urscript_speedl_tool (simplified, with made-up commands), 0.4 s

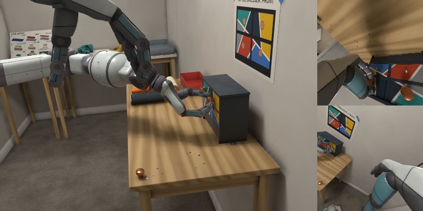R -111 122 458, 0 100 0, 99 0 10, 119, tips 21 -14 152, 30 130 154, 6 130 155. L 150 383 955, 99 0 11, -7 -76 64, 17, tips 23 -38 153, 34 -74 154, 9 -77 154. Base. Camera 536, -3 38 93, 100 7 0

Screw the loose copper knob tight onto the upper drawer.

right: speedl(in_tool([0.000, 0.000, 0.000, 0.00, 0.00, 0.00]), a=5)
right: rq_move(0)
right: set_thumb([0.000, 0.000, 0.000])
right: set_index([0.000, 0.000, 0.000])
right: set_middle([0.000, 0.000, 0.000])
left: speedl(in_tool([0.001, -0.002, 0.000, -0.01, 0.01, -0.65]), a=5)
left: rq_move(213)
left: set_thumb([-0.001, 0.015, 0.003])
left: set_index([0.003, -0.009, 0.001])
left: set_middle([0.000, -0.008, 0.002])
set_base([0.000, 0.000, 0.000])
